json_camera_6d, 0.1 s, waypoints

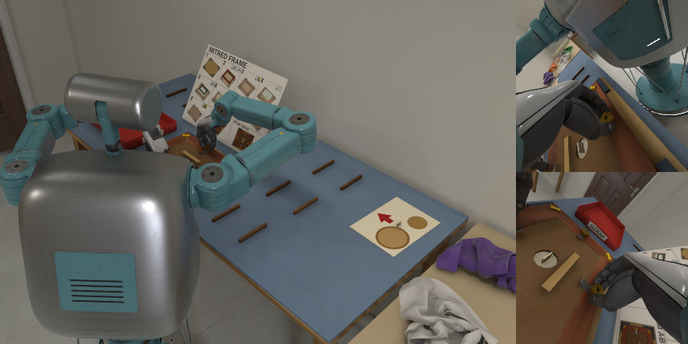R -169 -89 1709, 0 81 58, -64 -45 63, 17, tips 16 30 124, 24 64 125, 6 62 125. L -314 -11 1599, 1 82 58, -64 -44 63, 18, tips 16 -30 124, 24 -63 125, 6 -62 124. Base. Camera 973, 0 -81 -58
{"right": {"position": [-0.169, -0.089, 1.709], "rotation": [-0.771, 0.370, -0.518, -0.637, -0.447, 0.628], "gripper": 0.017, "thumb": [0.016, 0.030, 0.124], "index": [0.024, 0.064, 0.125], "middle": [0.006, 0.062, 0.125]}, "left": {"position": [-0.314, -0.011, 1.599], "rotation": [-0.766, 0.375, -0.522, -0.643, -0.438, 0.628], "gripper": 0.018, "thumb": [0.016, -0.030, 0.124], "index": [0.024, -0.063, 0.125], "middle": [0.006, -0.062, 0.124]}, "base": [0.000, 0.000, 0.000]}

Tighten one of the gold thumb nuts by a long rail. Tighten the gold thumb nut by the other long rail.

{"right": {"position": [-0.169, -0.090, 1.710], "rotation": [-0.952, 0.179, -0.249, -0.307, -0.558, 0.771], "gripper": 0.003, "thumb": [0.016, 0.032, 0.124], "index": [0.024, 0.063, 0.125], "middle": [0.006, 0.061, 0.125]}, "left": {"position": [-0.314, -0.011, 1.597], "rotation": [-0.950, 0.175, -0.257, -0.311, -0.548, 0.777], "gripper": 0.004, "thumb": [0.016, -0.032, 0.124], "index": [0.024, -0.062, 0.126], "middle": [0.006, -0.061, 0.124]}, "base": [0.000, 0.000, 0.000]}
